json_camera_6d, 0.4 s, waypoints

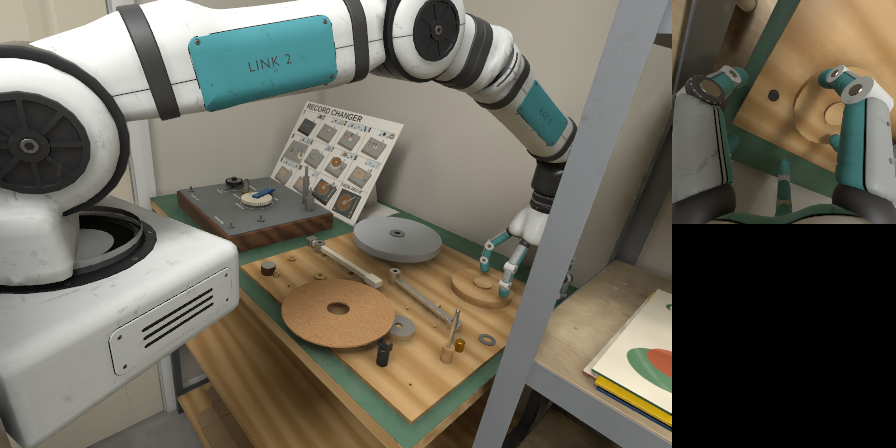R 370 108 768, -8 91 41, -36 -41 84, 130, tips 0 -74 147, 68 -22 147, 43 59 147, -43 58 147, -69 -22 147. Base. Camera 436, 8 -91 -41
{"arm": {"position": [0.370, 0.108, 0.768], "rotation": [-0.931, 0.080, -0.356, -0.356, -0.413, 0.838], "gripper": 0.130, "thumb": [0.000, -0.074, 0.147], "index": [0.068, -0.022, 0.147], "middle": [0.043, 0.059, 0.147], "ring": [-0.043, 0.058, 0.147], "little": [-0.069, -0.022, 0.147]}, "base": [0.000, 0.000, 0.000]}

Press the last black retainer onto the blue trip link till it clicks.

{"arm": {"position": [0.369, 0.108, 0.768], "rotation": [-0.931, 0.080, -0.356, -0.356, -0.413, 0.838], "gripper": 0.102, "thumb": [0.000, -0.063, 0.147], "index": [0.051, -0.017, 0.147], "middle": [0.032, 0.044, 0.147], "ring": [-0.033, 0.045, 0.147], "little": [-0.052, -0.016, 0.147]}, "base": [0.000, 0.000, 0.000]}
